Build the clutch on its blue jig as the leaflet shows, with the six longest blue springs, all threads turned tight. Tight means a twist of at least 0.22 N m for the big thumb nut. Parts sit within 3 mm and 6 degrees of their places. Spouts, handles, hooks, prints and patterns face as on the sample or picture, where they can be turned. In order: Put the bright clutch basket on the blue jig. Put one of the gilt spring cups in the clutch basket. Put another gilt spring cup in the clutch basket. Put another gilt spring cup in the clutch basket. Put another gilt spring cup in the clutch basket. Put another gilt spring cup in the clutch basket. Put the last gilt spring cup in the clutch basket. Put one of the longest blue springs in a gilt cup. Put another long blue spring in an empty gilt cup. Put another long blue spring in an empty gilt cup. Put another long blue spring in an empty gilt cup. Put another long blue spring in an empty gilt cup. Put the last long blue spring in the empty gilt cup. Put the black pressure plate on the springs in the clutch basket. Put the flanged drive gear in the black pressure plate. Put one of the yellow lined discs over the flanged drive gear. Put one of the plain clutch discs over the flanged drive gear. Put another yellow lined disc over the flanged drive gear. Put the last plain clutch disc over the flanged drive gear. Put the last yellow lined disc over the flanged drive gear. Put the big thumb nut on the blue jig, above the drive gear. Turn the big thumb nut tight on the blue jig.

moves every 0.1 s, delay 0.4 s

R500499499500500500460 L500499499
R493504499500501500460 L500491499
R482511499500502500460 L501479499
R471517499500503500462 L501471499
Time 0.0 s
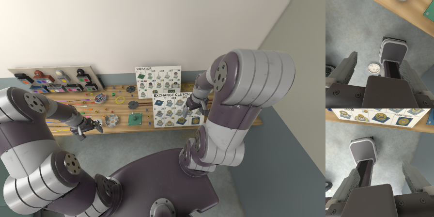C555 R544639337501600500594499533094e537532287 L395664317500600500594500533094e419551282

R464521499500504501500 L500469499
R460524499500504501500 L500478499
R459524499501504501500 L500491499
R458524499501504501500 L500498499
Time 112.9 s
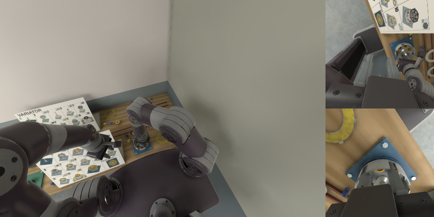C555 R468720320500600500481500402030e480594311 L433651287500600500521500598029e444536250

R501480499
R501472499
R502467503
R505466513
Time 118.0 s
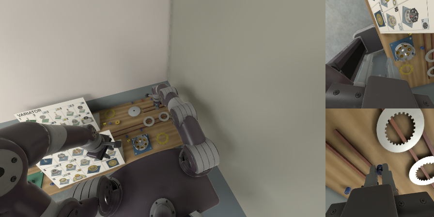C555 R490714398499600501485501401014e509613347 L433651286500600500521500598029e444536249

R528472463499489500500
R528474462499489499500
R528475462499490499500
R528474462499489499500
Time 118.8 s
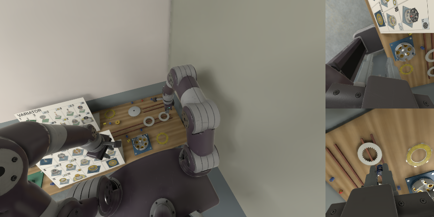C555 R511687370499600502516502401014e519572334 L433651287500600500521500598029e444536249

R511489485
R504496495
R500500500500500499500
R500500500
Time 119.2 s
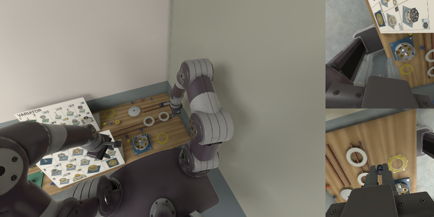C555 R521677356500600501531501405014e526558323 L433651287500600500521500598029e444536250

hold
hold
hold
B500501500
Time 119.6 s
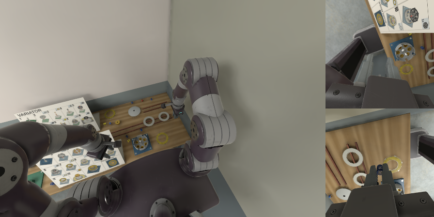C555 R523675353500600500533500406014e528556319 L433651287500600500521500598029e444536249

B499507500
B497515500
B496522500
B495529500
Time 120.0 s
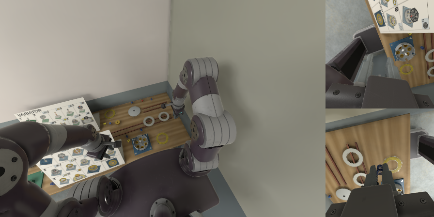C555 R523675353500600500533500406014e528556320 L433651287500600500521500598029e444536250

B493537500
B492542500
B491548500
B490554500
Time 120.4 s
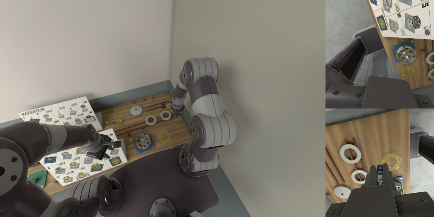C555 R523675353500600500533500406014e527556319 L432651286500600500521500598029e443536249

B489558501
B489561501
B488565500
B487566500
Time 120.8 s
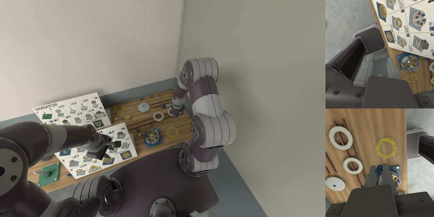C555 R523675353500600500533500406014e530556321 L433651287499600500521500598029e446536251

B487568500
R500499499 B487569500
B487569500
B488568501
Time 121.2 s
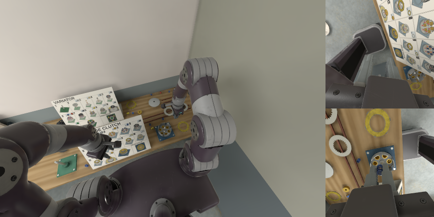C555 R523675353500600500533500406014e532556321 L433651287500600500521500598029e447536251

B488564501
B488561500
B489558500
B490554500
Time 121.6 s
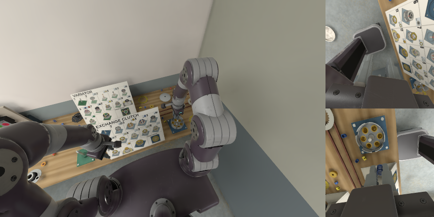C555 R523675354500600500533500406014e532556322 L433651287500600500521500598029e447536251

B491549500
B492544500
B493538500
B494531500
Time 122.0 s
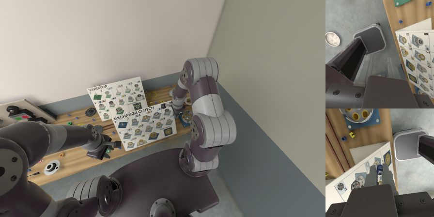C555 R524675354500600500533500406014e531556321 L433651287500600500521500598029e447536251

B496523500
B497515500
B498508500
hold
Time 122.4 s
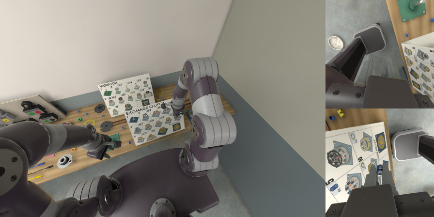C555 R524675354500600500533500406014e531556321 L434651287500600500521500598029e447536251

hold
hold
hold
hold
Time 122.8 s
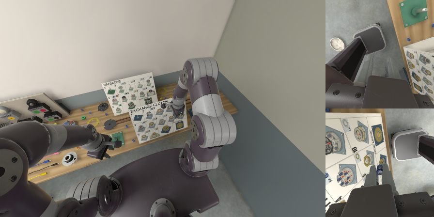C555 R524675354500600500533500406014e529556320 L434651287500600500521500598029e445536250

R514505498500497500500
R530512499500493500500
R540517503500491500500
R546520507501489499500
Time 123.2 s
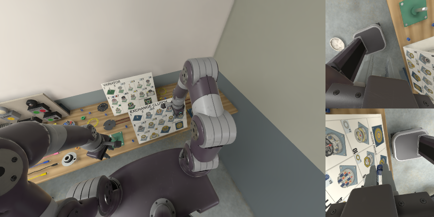C555 R523675353500600500533500406014e528556319 L433651287500600500521500598029e444536249

R547520513501489499500
R545517520500489499500
R542515526500488499500
R539514531501488499500
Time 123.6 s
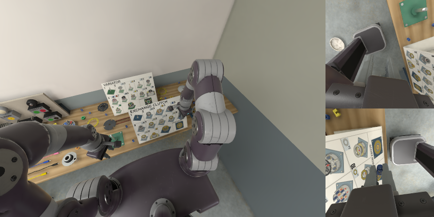C555 R537681354499600500543500410014e535559323 L433651287500600500521500598029e444536250

R536514535501489499500
R534514537501489499500
R533517538501488499500
R529521535501489499500
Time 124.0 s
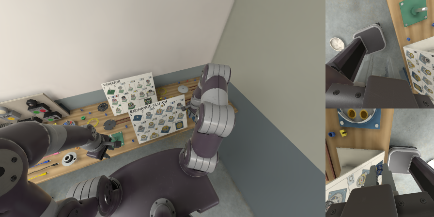C555 R558690366499600500560500420014e550571332 L433651287500600500521500598029e444536249

R519527522501492499500
R509528510502496499500
R503518503502498499500
hold
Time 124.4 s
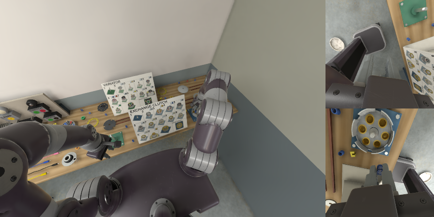C555 R572698382499600499573500431014e558586340 L433651287500600500521500598029e444536249

hold
R499499498
R499501499
R499507499499500500500
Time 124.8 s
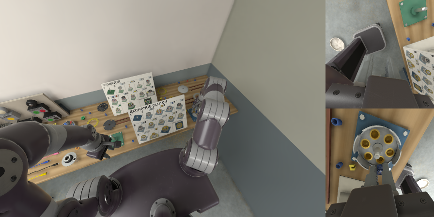C555 R575707384500600501575500434014e559594342 L433651287500600500521500598029e444536249

R500513499
R500514499
R500512499500500500500
R499510499
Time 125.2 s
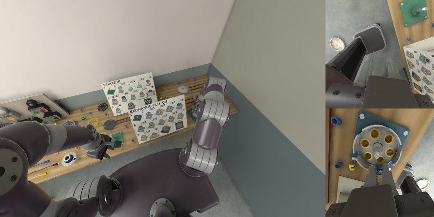C555 R575707384500600501575500434014e559594343 L433651287500600500521500598029e444536249

R499509499
R499505499
hold
hold
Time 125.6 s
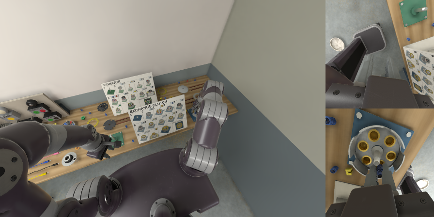C555 R575714384500600499575499434014e560600344 L433651287500600500521500598029e444536249

R500498499
hold
hold
R499498499
hold
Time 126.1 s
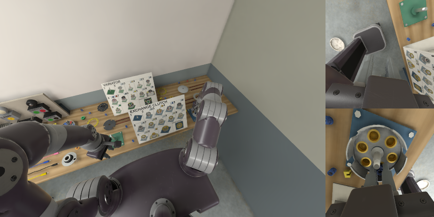C555 R575716384500600499575499434014e560602344 L433651287500600500521500598029e444536249

R499498498
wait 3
R500500499
R500501499
R501502500
R501503500
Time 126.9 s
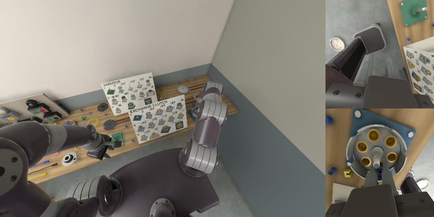C555 R574716384500600499575499434014e560602344 L433651287500600500521500598029e444536249

R500504499
R499504499
R499504499
R500503499
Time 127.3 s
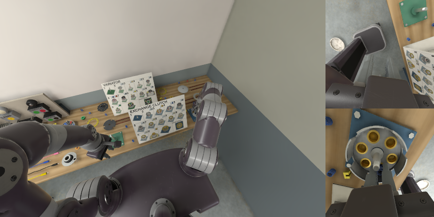C555 R575717384500600499575499434014e560603344 L433651287500600500521500598029e444536249

R500502499
R499500498
hold
hold
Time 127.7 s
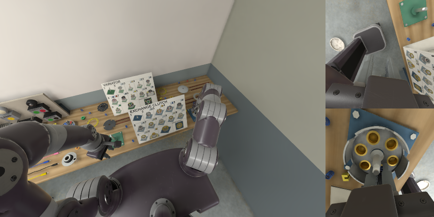C555 R575719384500600499575499434014e560606345 L433651287500600500521500598029e444536249

R499500499500500500510
R499500499500500500505
hold
hold
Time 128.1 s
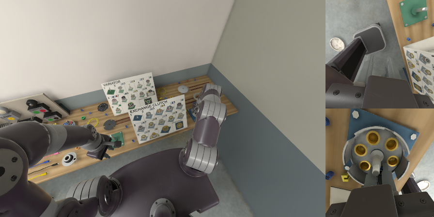C555 R575719385500600500575499434014e560606345 L433651287500600500521500598029e444536249

R500497498
R500490498
R499481499
R499470499
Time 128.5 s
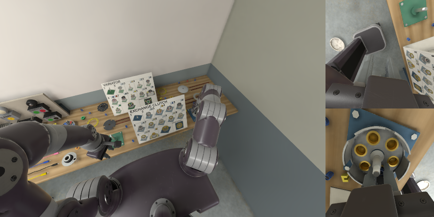C555 R575720384500600499575499434019e560606345 L433651287500600500521500598029e444536249

R499461498
R498453498500498500500
R497447498500496500511
R495446497500495500500
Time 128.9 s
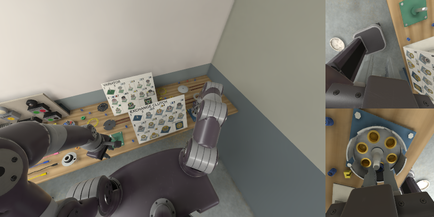C555 R575714384500600500575500434019e560602344 L433651287500600500521500598029e444536249

R494445497500495500500
R493446497499495501500
R492445498499494501500
R490446497499494500500
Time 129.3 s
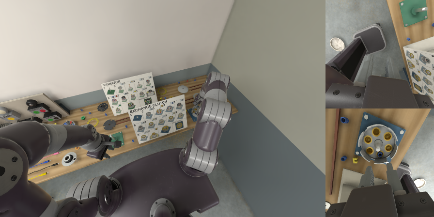C555 R574693384501600500578500437030e558586341 L433651287500600500521500598029e444536249

R487447496499495500500
R479452493499495500500
R470457490500494500500
R460468487500494501500
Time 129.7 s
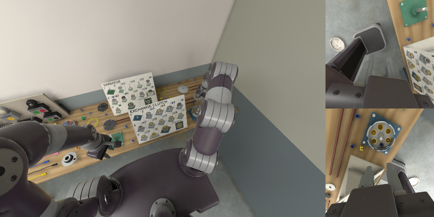C555 R571670384500600501583500444030e555569334 L433651287500600500521500598029e444536249

R453479484499495501500
R450488483499495500500
R449495483499494500500
R448499483499494501500
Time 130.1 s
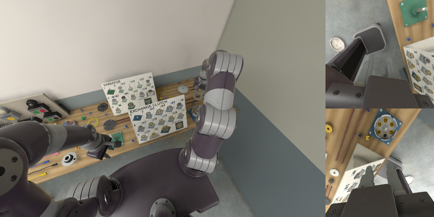C555 R561650381501600501587500451030e548555325 L433651287500600500521500598029e444536249

R448500483499495501500
R448499483500495501500
R448499483500495501500
R448500482499494501500
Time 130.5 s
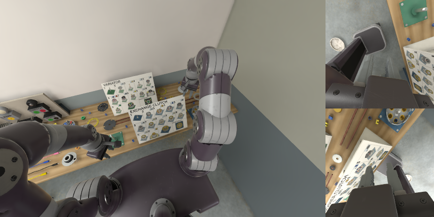C555 R539646375501600500591499458030e538549318 L433651287500600500521500598029e444536250

R449500483499494501500
R449499483500495501500
R448499483500495501500
R448500483500494501500
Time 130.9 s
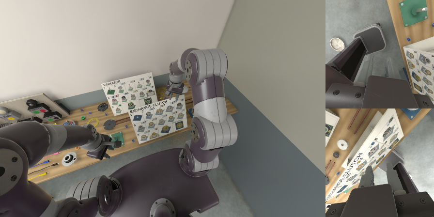C555 R516646368501600500594499465030e528546313 L433651287500600500521500598029e444536250

R449500484501494501500
R448499484502495501500
R448499484502495502500
R448499484502494502500
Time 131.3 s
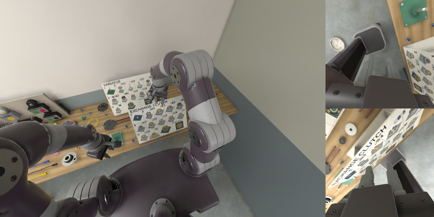C555 R491646360501600500597499475030e516547310 L433651287500600500521500598029e444536250

R449499484501494501500
R449500484501495501500
R448500484502495501500
R449503485502494501500
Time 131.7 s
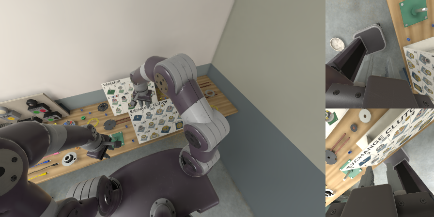C555 R471646354500600503598500481030e509548308 L433651287500600500521500598029e444536250

R449509487502494501500
R454521490502495501500
R461532495502495501500
R473542502502494501500
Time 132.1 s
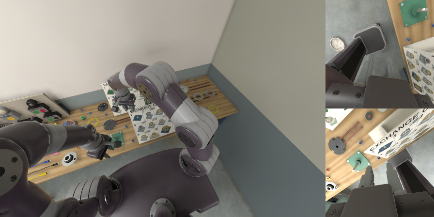C555 R448646348500600506599500489030e497552307 L433651287500600500521500598029e444536250

R484548507502494502500
R492552510502495502500
R497551511503495501500
R499552512503494501500
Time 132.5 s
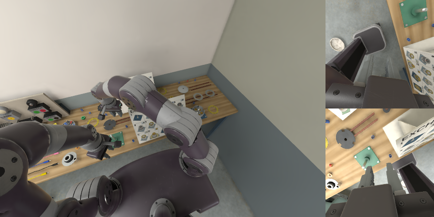C555 R430657345500600508600500498030e483564307 L433651287500600500521500598029e445536250

R499552512503494501500
R500554512503495500500
R499551512502495500500
R499545510502495501500
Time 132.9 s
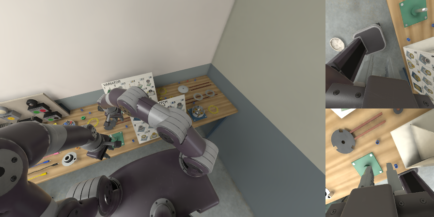C555 R426683350499599511600500507030e475583313 L433651287500600500521500598029e444536249

R500537508502496501500
R501521504502498501500
hold
R501500500
